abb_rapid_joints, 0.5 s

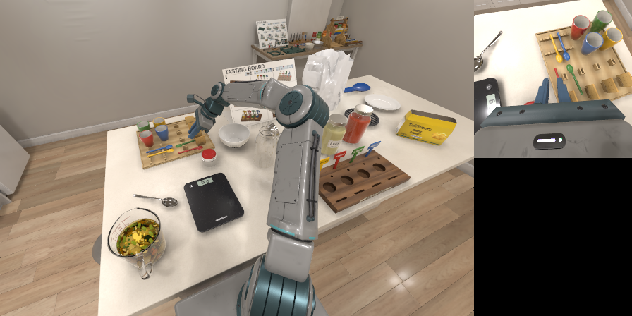R joints 42 52 55 80 -3 51 -83, 697 15 127, 24 58 -78, 97 -23 13, 16. Torso joints 537. Base. Head -24 44. Camera -1 117 642, 66 -29 -69, -41 -91 0
MoveAbsJ [42.1,51.9,54.6,80.0,-3.5,50.5,-83.4], vmax, fine, tool0;
g_MoveTo 15.6;
Set_torso [536.8];
Set_base [0.0,0.0,0.0];
Set_head [-24.0,44.0];

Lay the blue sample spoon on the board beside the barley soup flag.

MoveAbsJ [21.0,63.5,49.9,57.6,-10.1,58.7,-85.0], vmax, fine, tool0;
Set_base [0.0,-0.1,0.0];
